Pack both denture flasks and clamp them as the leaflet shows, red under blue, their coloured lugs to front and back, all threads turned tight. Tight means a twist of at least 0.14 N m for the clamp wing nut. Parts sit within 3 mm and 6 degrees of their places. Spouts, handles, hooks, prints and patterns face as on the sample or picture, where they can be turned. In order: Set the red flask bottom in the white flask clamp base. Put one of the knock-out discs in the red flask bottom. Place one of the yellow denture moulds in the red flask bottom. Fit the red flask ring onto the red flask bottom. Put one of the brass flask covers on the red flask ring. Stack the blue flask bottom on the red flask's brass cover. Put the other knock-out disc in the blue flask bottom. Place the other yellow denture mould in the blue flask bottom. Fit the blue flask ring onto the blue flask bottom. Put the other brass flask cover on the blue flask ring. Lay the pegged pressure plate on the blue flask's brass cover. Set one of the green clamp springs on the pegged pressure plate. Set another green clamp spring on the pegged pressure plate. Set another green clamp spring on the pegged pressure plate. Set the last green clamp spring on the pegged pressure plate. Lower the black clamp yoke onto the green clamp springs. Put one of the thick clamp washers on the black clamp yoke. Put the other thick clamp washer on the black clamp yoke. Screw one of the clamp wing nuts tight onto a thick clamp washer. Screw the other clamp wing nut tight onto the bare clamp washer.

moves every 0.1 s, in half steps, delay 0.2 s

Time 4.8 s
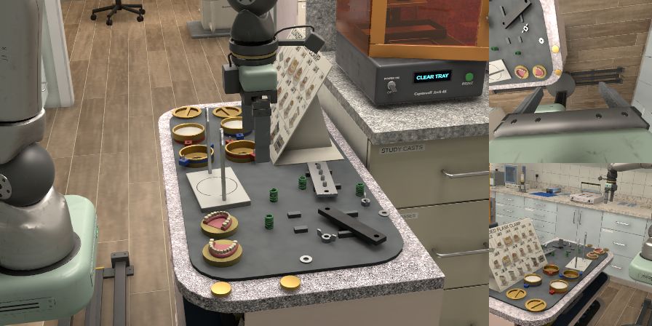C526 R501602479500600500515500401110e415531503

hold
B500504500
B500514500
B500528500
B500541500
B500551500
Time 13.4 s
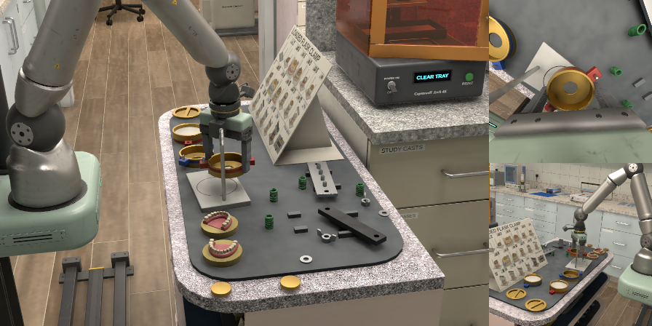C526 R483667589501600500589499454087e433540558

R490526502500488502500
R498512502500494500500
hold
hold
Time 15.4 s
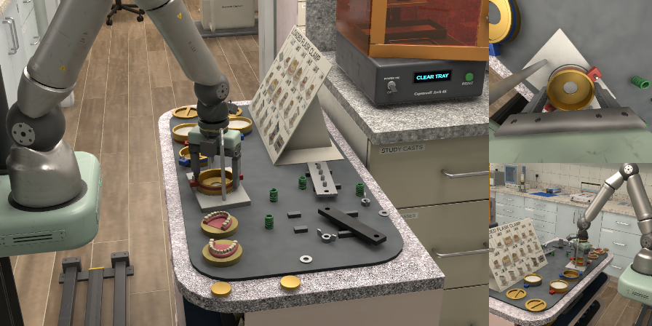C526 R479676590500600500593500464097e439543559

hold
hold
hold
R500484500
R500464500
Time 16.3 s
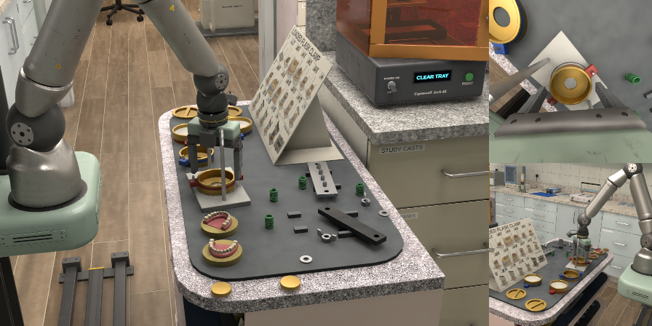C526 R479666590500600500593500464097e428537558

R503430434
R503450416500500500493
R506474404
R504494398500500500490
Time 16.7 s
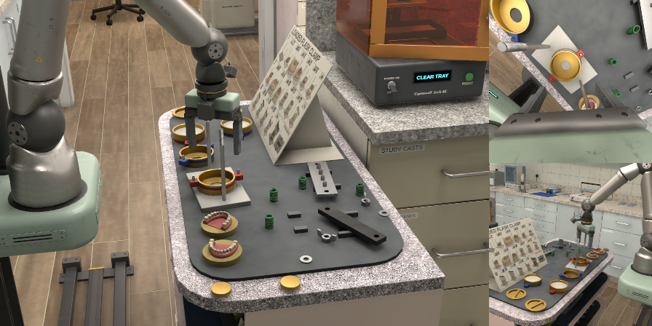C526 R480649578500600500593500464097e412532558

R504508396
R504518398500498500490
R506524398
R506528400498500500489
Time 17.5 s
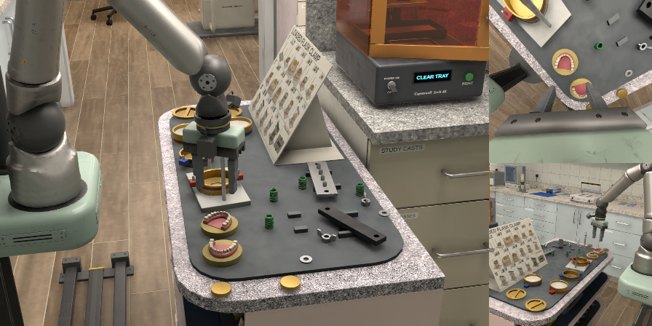C526 R482654533500600500594500465052e417536543

R504532400
R504532404
R503534410
R503536420
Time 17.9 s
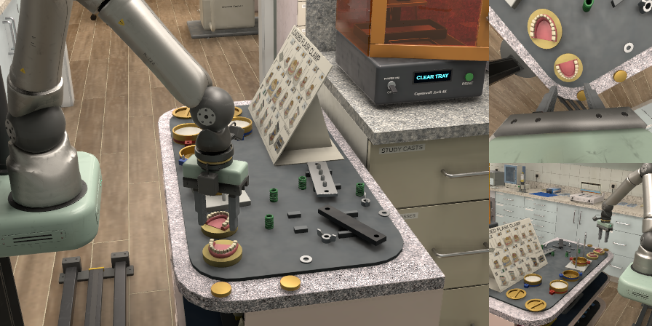C526 R484662511500600500594500465052e422542530

R502534448
R501528476
R502514492
hold
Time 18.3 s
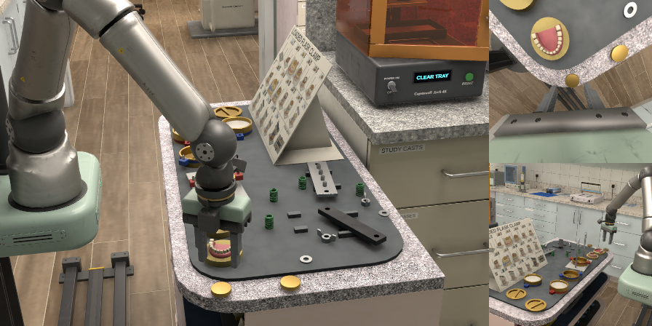C526 R484669497500600500594500465052e425547521

R500500500
hold
hold
R500510500
R500524500
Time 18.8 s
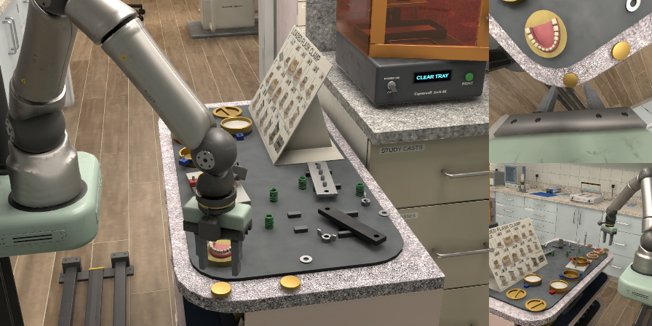C526 R485671496500600500594500465052e426548521

R502538500
R500546500
R500540500
R500526500
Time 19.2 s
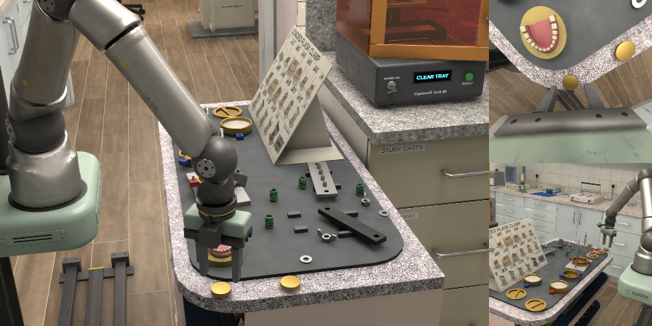C526 R485677496500600500594500465052e429551518

R500512500
hold
R500500500
R500500500500500500476
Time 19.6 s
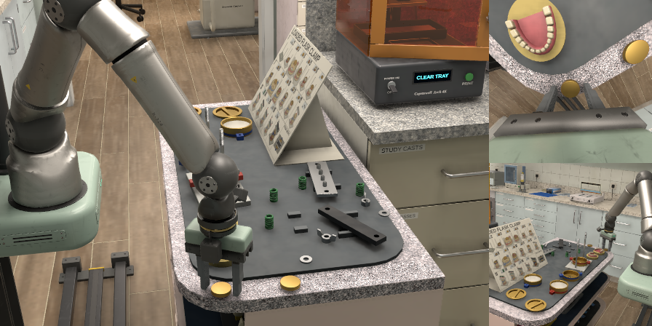C526 R485682496500600500594500465052e431553516

hold
hold
hold
hold
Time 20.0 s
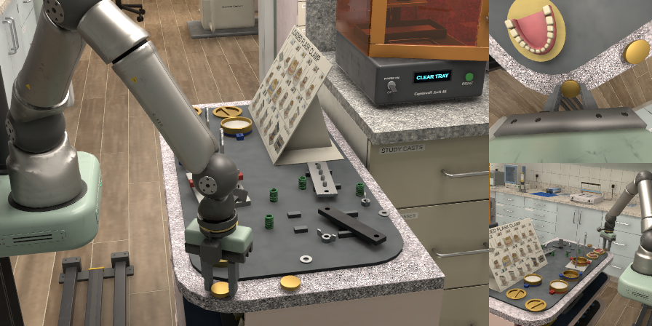C526 R485682496500600500594500465036e431553516

hold
R500482500
R500462502
R495440516
R491428536
R482434563
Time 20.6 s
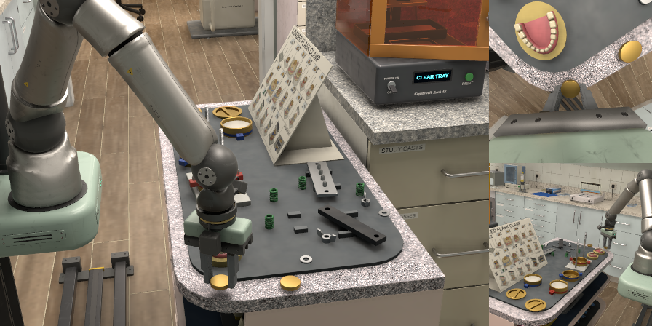C526 R484674498500600500594500465036e427549520

R473452585
R470472597
R468486601
R468490603
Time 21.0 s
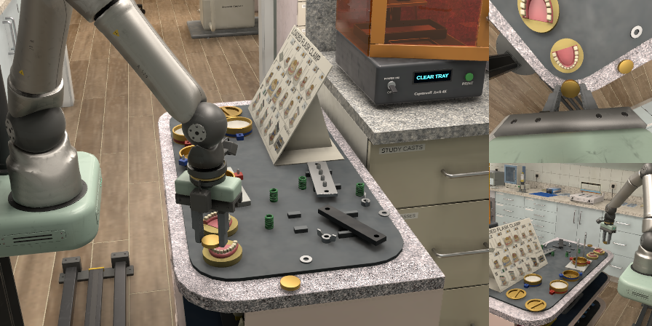C526 R479663515500600500594499465036e419539534

R468490603
R470492605
R472492603
R474492605
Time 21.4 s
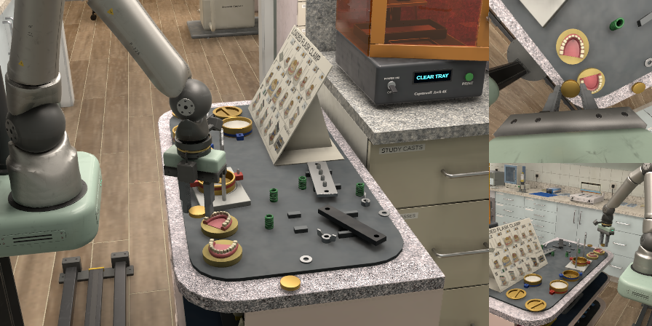C526 R471661538500600500594500465036e413534547

R476492605
R480490605
R484490605
R492490606
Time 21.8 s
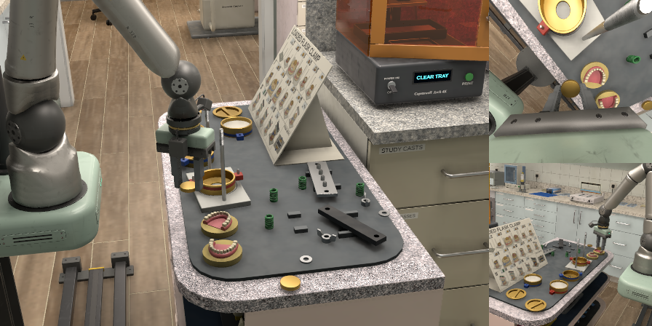C526 R466659561500600499594499465036e407531558

R504490604
R527490587
R546494566
R556506542e571520475
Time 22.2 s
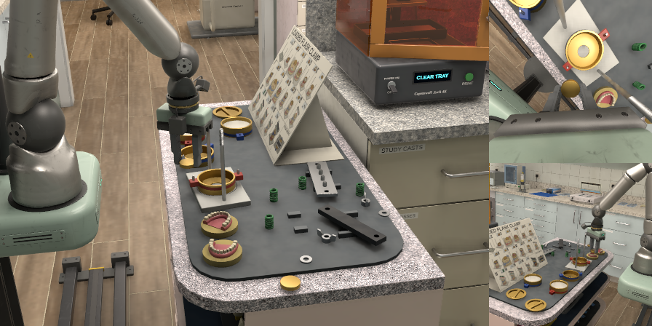C526 R467657583500600499594500465036e409532561

R557524524e581526473
R546554512
R528574507
R512566502
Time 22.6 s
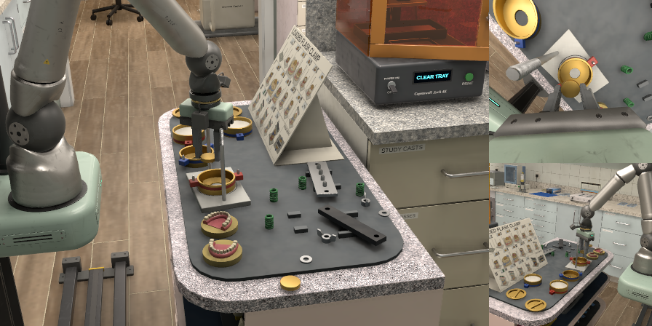C526 R478663590500600500594500465036e427537557

R504544500
R500520500
hold
R498500498
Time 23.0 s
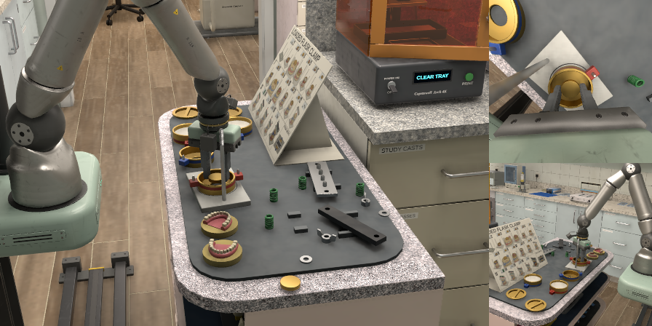C526 R480674590500600500594500465036e437542558

hold
R500500500
hold
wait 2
R500500500
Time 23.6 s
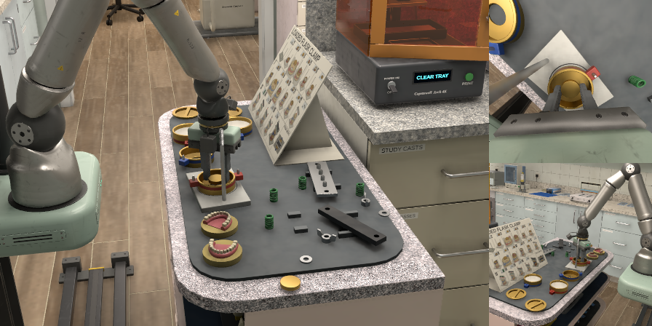C526 R479674590500600500594500465036e437542558

R498504498
R498508498
R500508500
R500508500
R500508500
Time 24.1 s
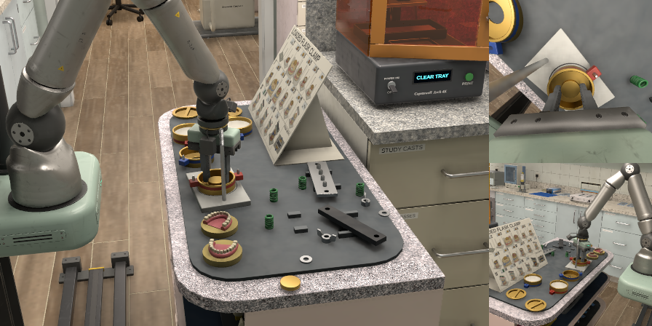C526 R479675590500600500594500465036e438543558

hold
R500502500
hold
hold
R500500500500500500510
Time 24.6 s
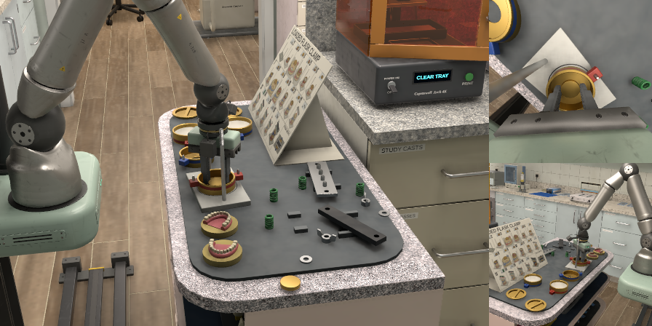C526 R479676590500600500594500465036e439543558

R500500500500500500509
hold
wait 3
R500486500
R500466500
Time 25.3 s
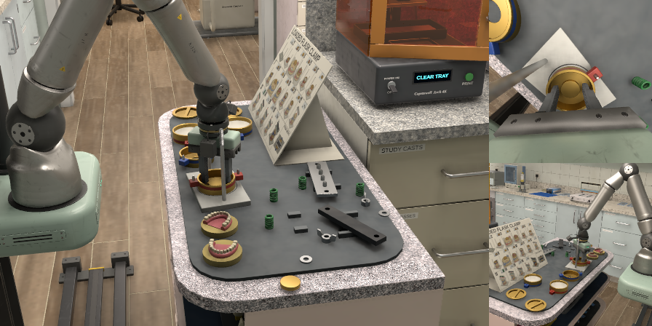C526 R479676590500600500594500465045e439543558

R500440500500498500500
R498420498500496500500
R490408492500494500500
R482410487
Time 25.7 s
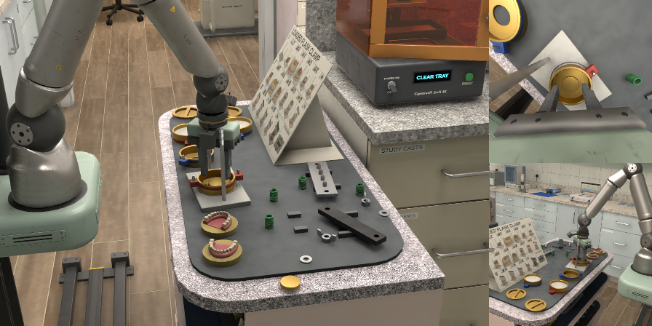C526 R479667590500600500594500466045e428538557

R471434479500496500500
R461464466500496500505
R454490448500496502500
R453510432500494502507
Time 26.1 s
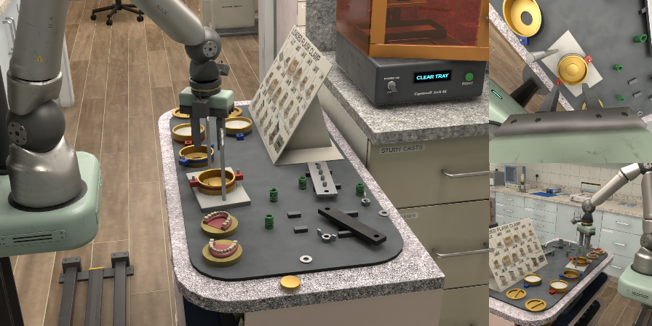C526 R474650586501600500595499469045e408531561

R471518415500494500500
R494520406500494500508
R512520402
R524520403498496500507
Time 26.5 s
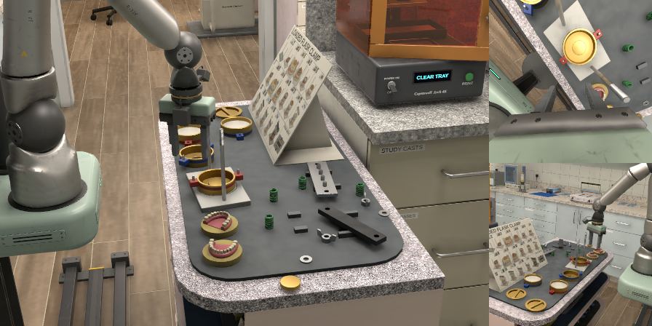C526 R467652569500600500596500473065e402530562

R534518405498494500500
R540516407498494500500
R544516408500494500500
R546518410500494500500e543524434
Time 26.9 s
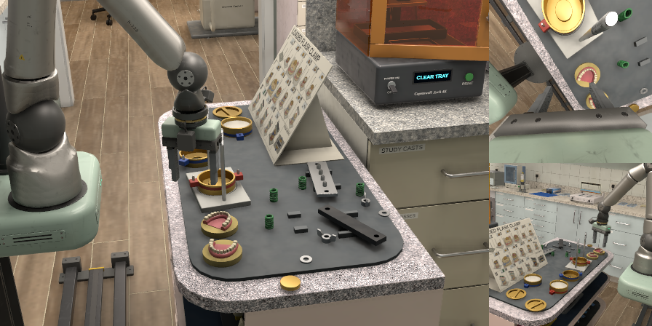C526 R473656548500600500597500477072e411533551

R541522416498494500500e539526435
R535524429
R524524455498498498500
R513522476
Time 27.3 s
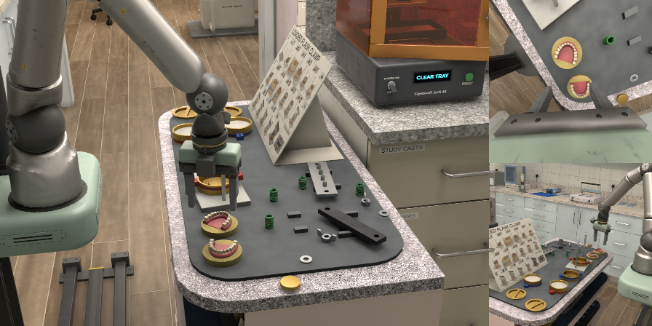C526 R482661529500600500598500481072e420538537

R504512492500498500500
R502504498
hold
hold
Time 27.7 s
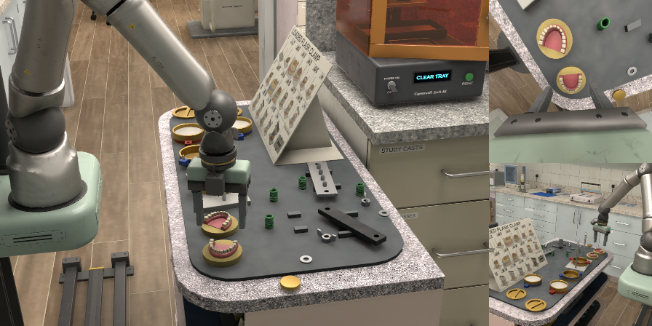C526 R485664524500600500599500483072e423540534

hold
R500510500
R500524500
R500538500
R500546500
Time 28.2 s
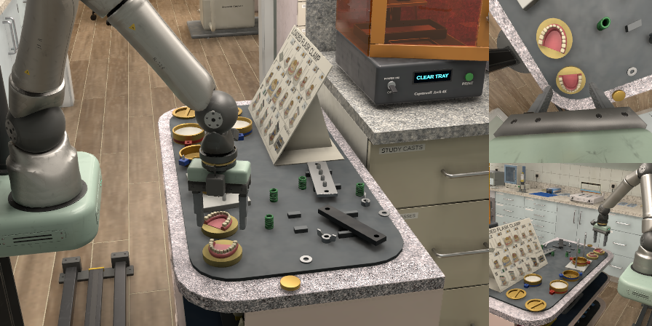C526 R485666524500600500599500483072e424541533

R500540500
R500526500
R498512500
hold
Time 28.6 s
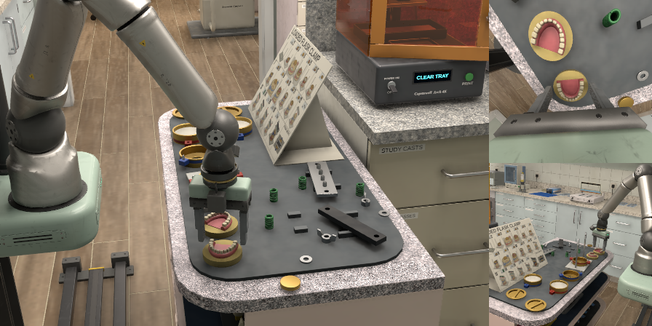C526 R485675524500600500599500483072e430545530

hold
R500500500500500500472
hold
hold
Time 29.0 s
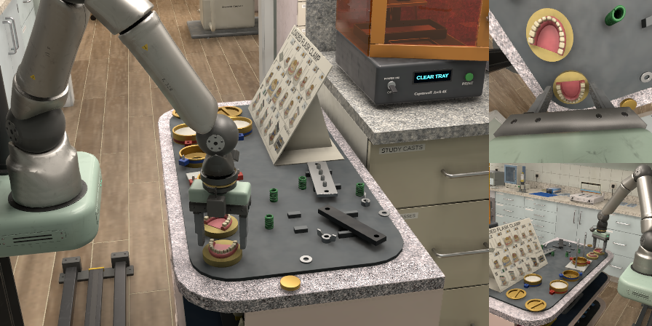C526 R485676524500600500599500483072e430545530

hold
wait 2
R500486500
R500470504500502500500
R491452518500514500500
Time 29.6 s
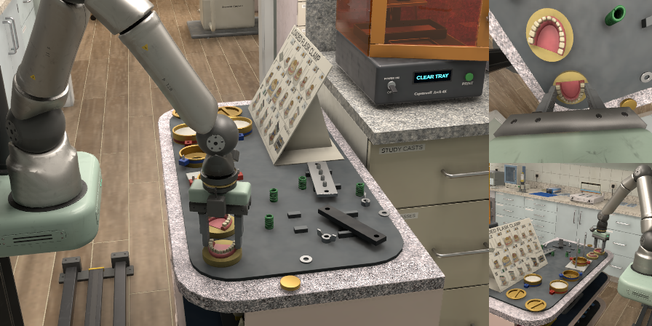C526 R485675524500600500599500483053e429545530

R483444535500524500500
R472448557500528500500
R463460575500532500500
R459470584500534500500
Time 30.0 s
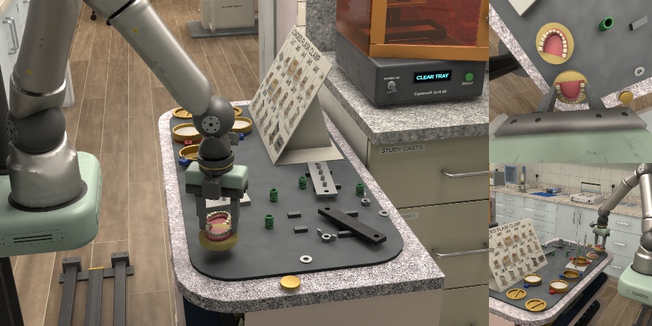C526 R482665530500600500596500470053e421538540

R457478588500534500500
R461480589502534502500
R465480589502534502500
R470478591500534500500
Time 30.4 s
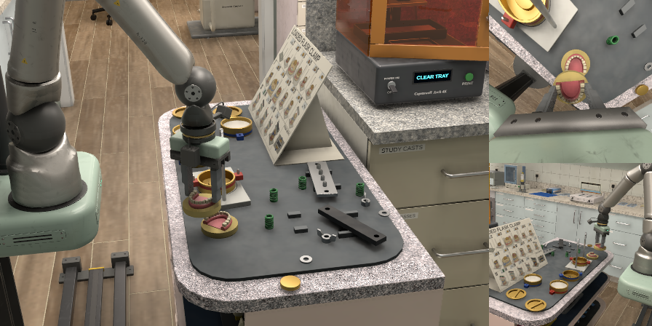C526 R473658548501600499585499447053e410532554

R478478595500534500500
R494476596502534500500
R515476591502534500500
R537478579502534500500
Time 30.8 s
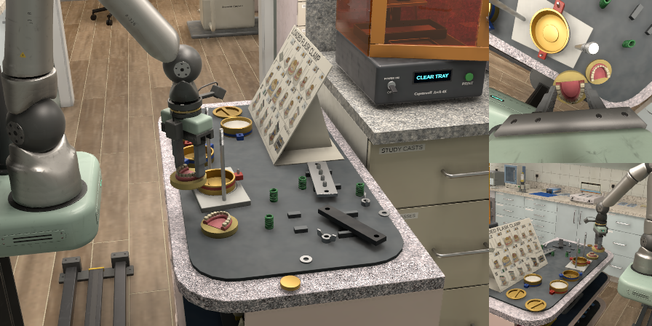C526 R466653569500600499568499426053e403531563

R553484568502532500500
R554504552502528500500
R545528536500524500500
R531552521500524500500
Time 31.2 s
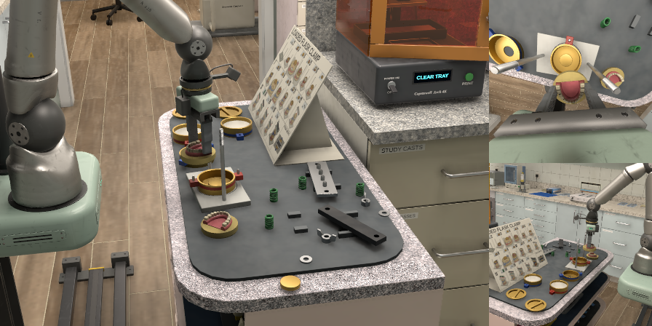C526 R475649586500600500547500412053e412532562

R518564513500526500500
R508554506500520498500e552520492
R502536502500512498500e532512493
R500518498e514506499
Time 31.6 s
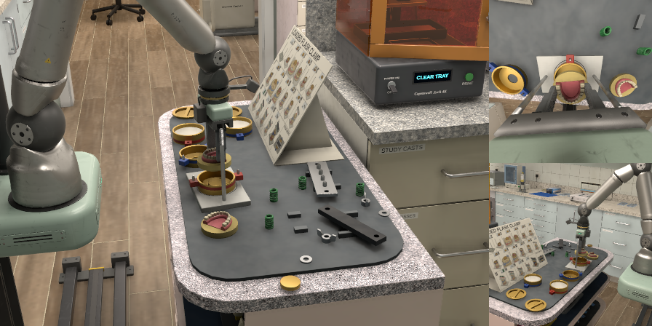C526 R481661590499600500530500405053e427537560

hold
hold
hold
hold
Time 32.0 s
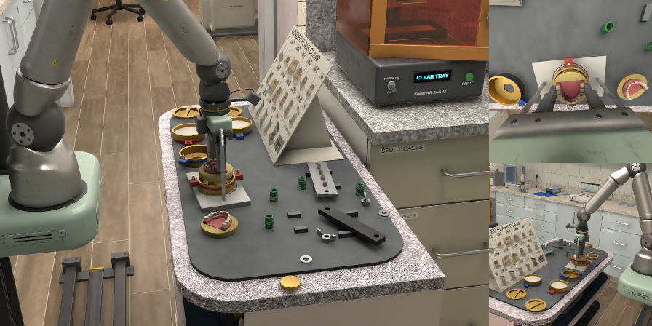C526 R481665590500600500527500404053e429538560

R500502500
R498504500
R498506498
R500508498
R500510500
R500510500
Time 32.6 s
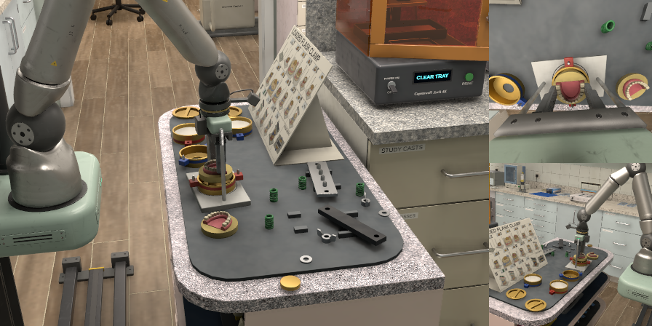C526 R481666590500600500527500404053e430539560

R500508500
R500508500
R500510500
R500510500
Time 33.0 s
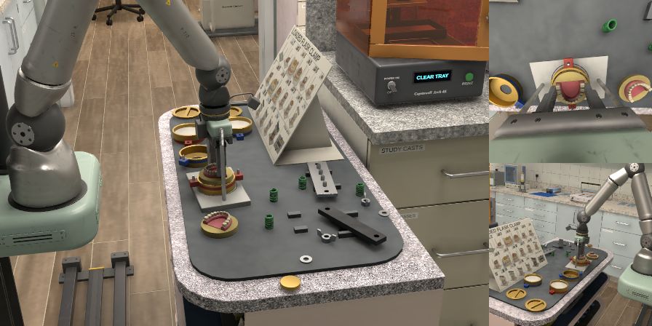C526 R481668590500600500527500404053e432539560

R500508500
R500508500
R500508500
R500508500
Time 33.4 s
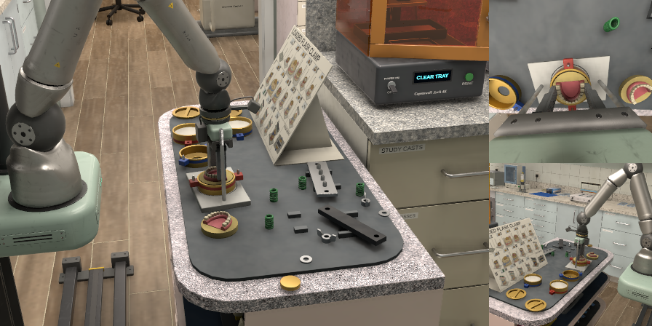C526 R481670590500600500527500404053e434540560

R498508500
hold
hold
R500502500500500500511
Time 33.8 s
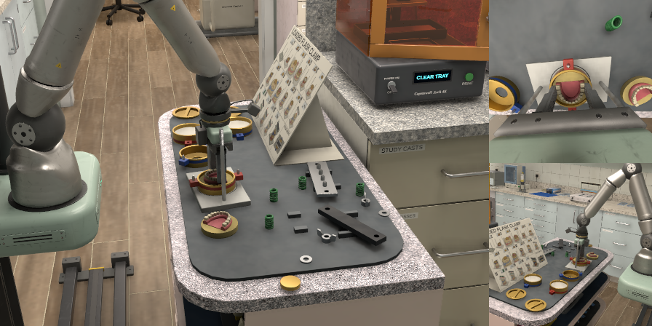C526 R481671590500600500527500404053e434541560

hold
hold
hold
hold
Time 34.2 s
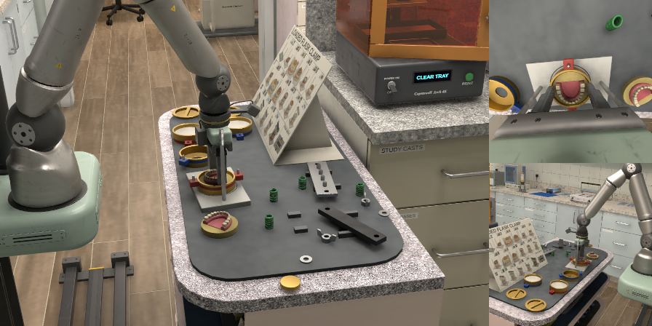C526 R481672590500600500527500404064e435541560

hold
R500484500
R502466500
R508450502
R520444505
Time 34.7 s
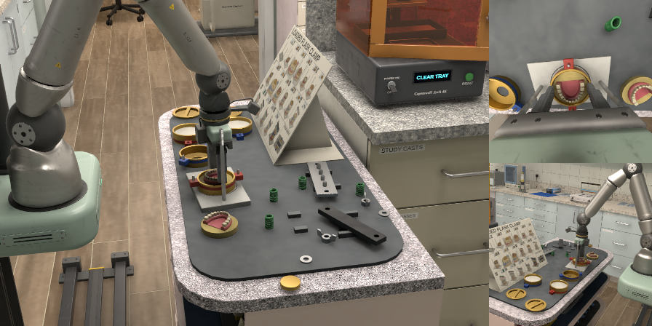C526 R481668590500600500527500404064e432539560

R540458510
R553478520
R551494536500498502500
R534502551500496500500
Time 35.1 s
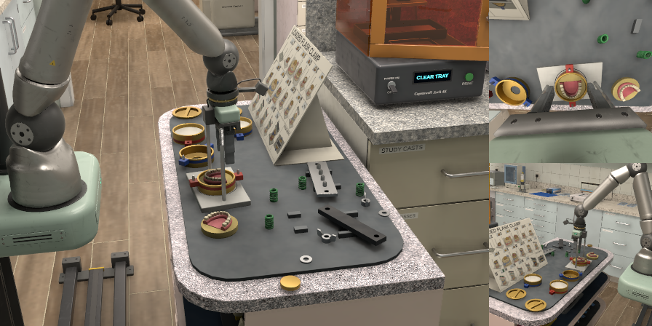C526 R489659593500600500527500404064e431539560

R509506570500490500500
R487506588500486500500
R470506595500484498500
R462506593500484500513
